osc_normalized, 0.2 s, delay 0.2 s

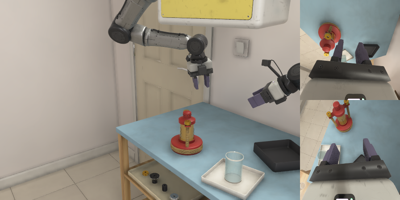R 278 -4 239, -17 80 -58, 98 21 0, 66. L 287 239 249, 14 -5 -99, 75 -65 14, 35. Base. Camera -713 -417 598, 68 65 -33, 69 -73 -3

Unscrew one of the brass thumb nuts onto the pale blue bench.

[0.000, 0.000, 0.000, 0.000, 0.000, 0.000, -0.40, -0.111, 0.037, -0.037, 0.027, 0.044, -0.055, 0.25, 0.000, 0.000, 0.000]
